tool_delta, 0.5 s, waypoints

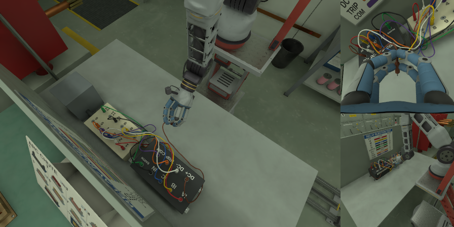R 7 645 290, -42 66 -62, -50 41 77, 0, tips 18 -5 143, 18 5 142, -18 10 144, -18 -11 144. Base. Camera 830, 1 89 45, 100 -1 0

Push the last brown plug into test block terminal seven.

R587562551510556467500t500525483i500465473m500460470r500542470 B500500500
